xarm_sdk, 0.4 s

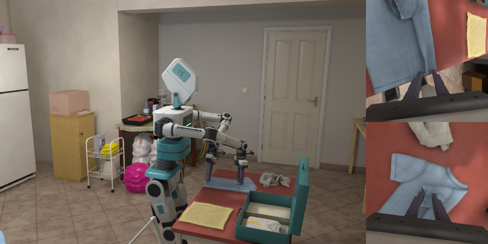R 519 22 36, 0 0 -100, 54 -84 0, 34. L 301 -24 42, 0 -49 -87, -1 -87 49, 35. Base. Camera 860 -2086 895, -33 92 -21, 94 34 0
right.set_servo_cartesian([519.0, 21.5, 36.5, 179.9, -0.3, 32.5])
right.set_gripper_position(225)
left.set_servo_cartesian([301.4, -23.9, 41.6, 150.5, -0.1, -0.3])
left.set_gripper_position(229)
base.move(0.0, 0.0, 0.0)

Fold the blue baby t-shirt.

right.set_servo_cartesian([506.2, 19.4, 66.2, 179.9, -0.3, 29.2])
left.set_servo_cartesian([302.9, 9.6, 65.6, 155.3, -0.1, 0.4])
base.move(-0.1, 0.0, 0.0)
